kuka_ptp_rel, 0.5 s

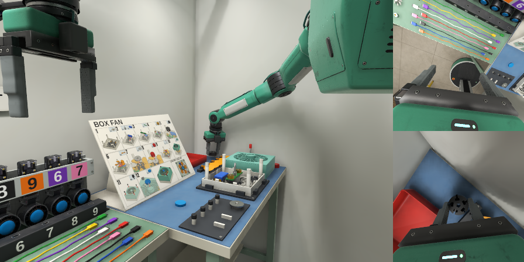R joints 36 65 -55 50 75 -53 37, 530 -778 43, 15 -19 -97, -79 -61 0, 47. L joints 67 48 -64 114 79 -103 61, 530 228 322, 0 0 -100, 0 -100 0, 110. Torso joints 792. Base. Camera 228 511 336, 29 -95 -13, -96 -30 1

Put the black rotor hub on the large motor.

R: PTP_REL {A1 -6.69, A2 15.85, A3 -0.09, A4 33.10, A5 -2.86, A6 -1.50, A7 17.21}
R: GRIP(37.0)
L: PTP_REL {A1 0.02, A2 -0.10, A3 -0.03, A4 -0.21, A5 -0.01, A6 -0.01, A7 -0.10}
